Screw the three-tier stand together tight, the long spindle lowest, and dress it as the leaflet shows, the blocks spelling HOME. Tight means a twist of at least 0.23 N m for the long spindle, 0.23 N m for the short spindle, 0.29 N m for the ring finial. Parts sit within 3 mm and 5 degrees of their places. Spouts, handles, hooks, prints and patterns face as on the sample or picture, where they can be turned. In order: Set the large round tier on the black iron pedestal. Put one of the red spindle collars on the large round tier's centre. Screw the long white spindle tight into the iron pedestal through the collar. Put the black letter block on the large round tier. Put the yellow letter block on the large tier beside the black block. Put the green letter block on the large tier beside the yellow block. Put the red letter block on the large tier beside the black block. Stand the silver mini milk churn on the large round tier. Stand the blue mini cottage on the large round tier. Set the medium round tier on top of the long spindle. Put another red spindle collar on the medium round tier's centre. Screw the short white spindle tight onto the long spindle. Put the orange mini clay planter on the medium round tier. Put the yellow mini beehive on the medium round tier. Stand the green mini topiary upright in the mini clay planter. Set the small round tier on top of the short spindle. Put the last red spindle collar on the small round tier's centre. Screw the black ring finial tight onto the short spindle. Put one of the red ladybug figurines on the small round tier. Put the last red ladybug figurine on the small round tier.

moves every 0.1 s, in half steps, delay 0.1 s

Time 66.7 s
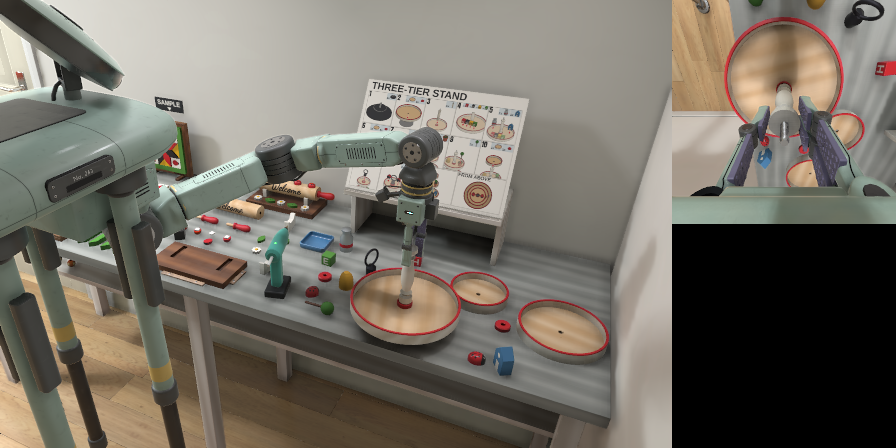C530 R542660500499600500541500591040e468625545

R500498500500494500500
R500498500500478500500
R500500500500456500500
R500500500500428500500
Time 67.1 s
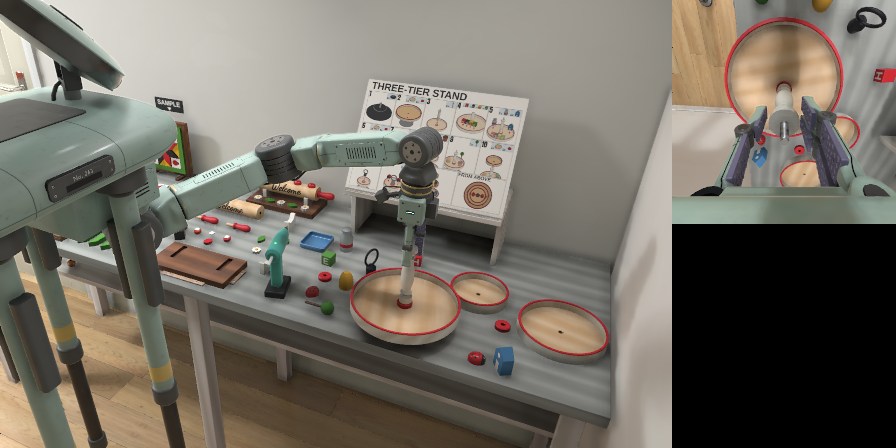C530 R542660500499600500532500595043e468624545

R500500500500404500500
R500500500500392500500
R500500500500388500500
R500500500500388500500
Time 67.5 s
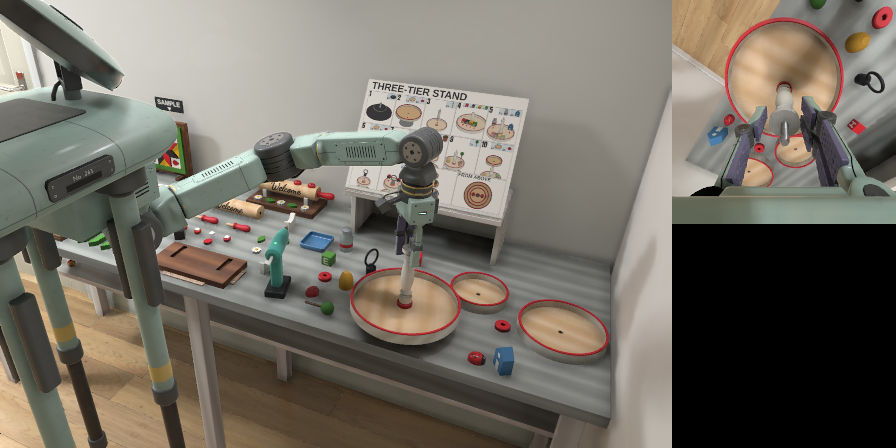C530 R542660500499600500466500594043e468623545

R500500500500386500500
R499500502500388500500
R501500503500386500500
R500500500500388500500
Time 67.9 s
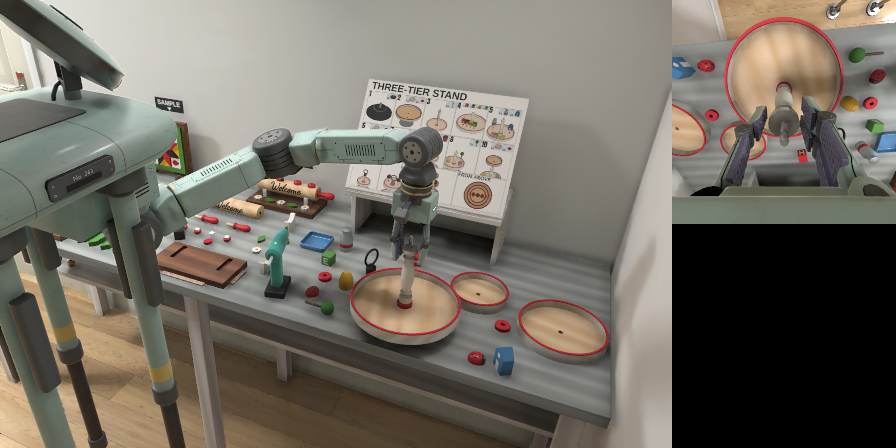C530 R542660501499600500409500540043e467621545

R501500498500388500500
R500500500500388500500
R500500500500388500500
R500500500500390500500
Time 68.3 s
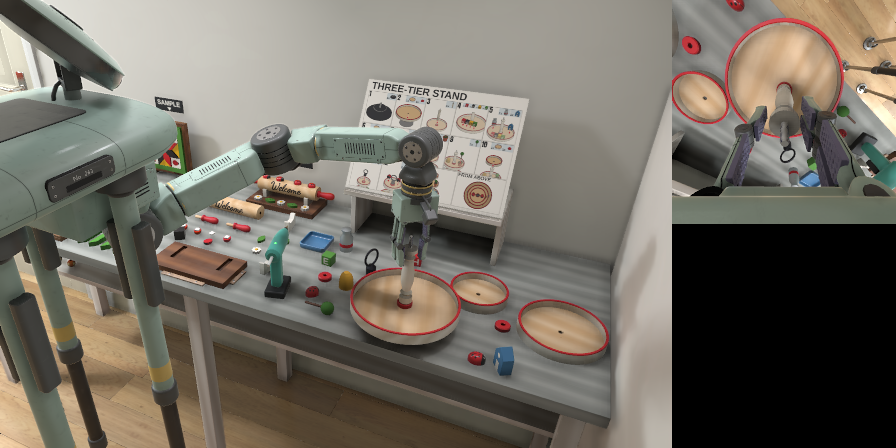C530 R542660500500600500404499472043e466619545

R500498500500388500500
R500498500500386500500
R500500500500388500500
R500500500500388500500
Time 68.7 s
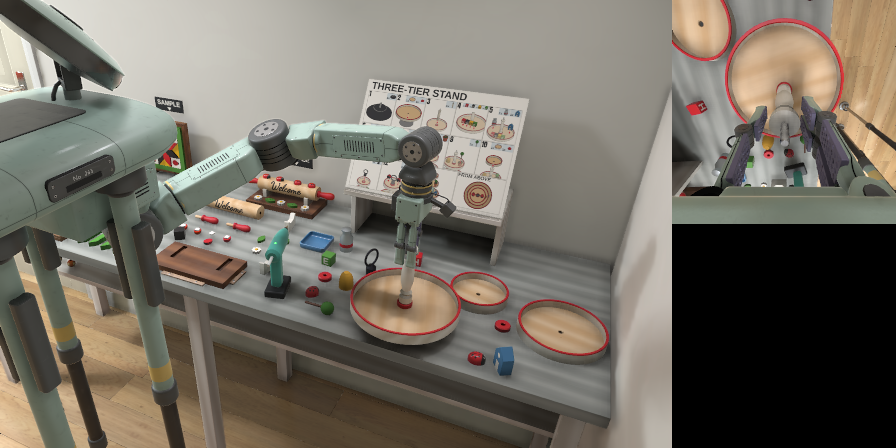C530 R542660501500600500461500408043e465616544

R500500500500388500500
R500500500500388500500
R500500500500388500500
R500500500500386500500
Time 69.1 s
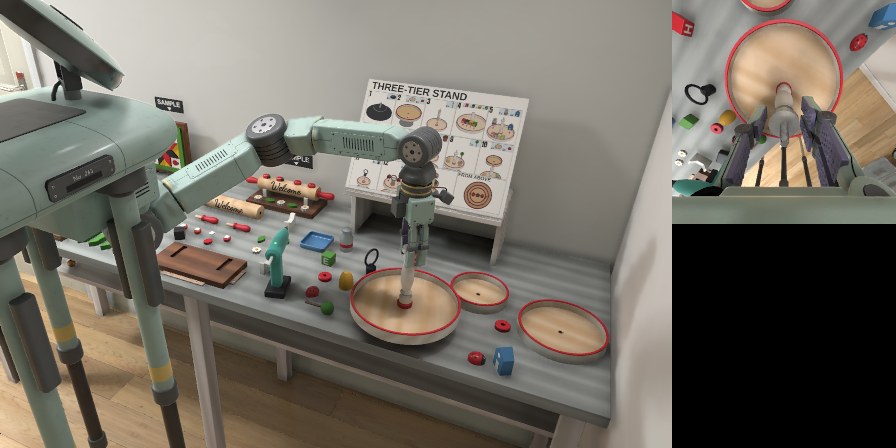C530 R542660501500600500539500408043e464613544

R500500500500388500500e500502500
R498500499500388500500
R500502500499386502500
R500498500500388500500e503500499
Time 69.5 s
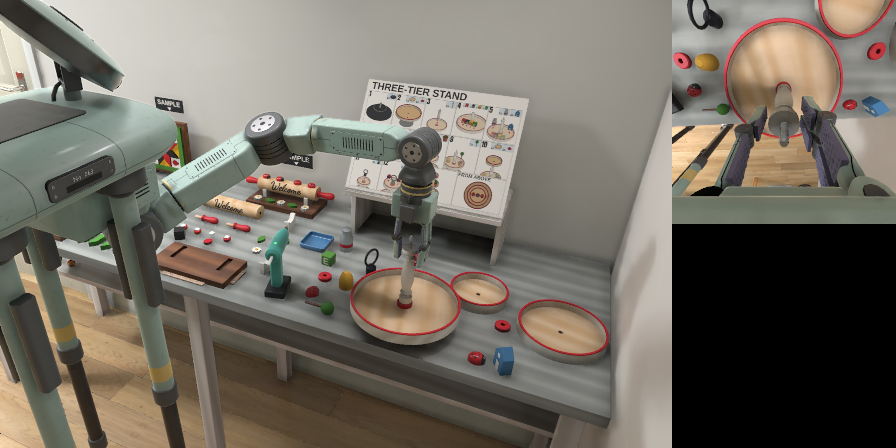C530 R542660501500600500593500463043e463612543

R500500500500390500500e503510503
R500502500500388500500
R500500500500392500500
R501498498500412500500
